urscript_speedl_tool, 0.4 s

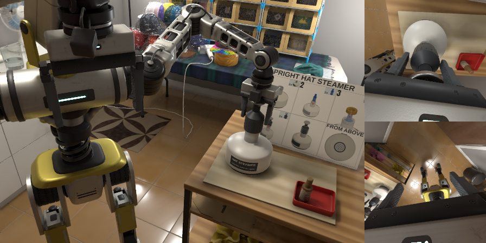R -120 241 408, 0 100 0, -91 0 -42, 110. L 262 533 880, 0 100 0, 82 0 -57, 73. Base. Camera 735, 2 54 84, 100 -3 0

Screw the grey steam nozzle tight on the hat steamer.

speedl(in_tool([0.000, 0.000, 0.000, 0.00, 0.00, 0.00]), a=5) # right
rq_move(0) # right
speedl(in_tool([0.001, -0.001, 0.000, 0.00, 0.00, 0.00]), a=5) # left
rq_move(136) # left
set_base([0.000, 0.000, 0.000])
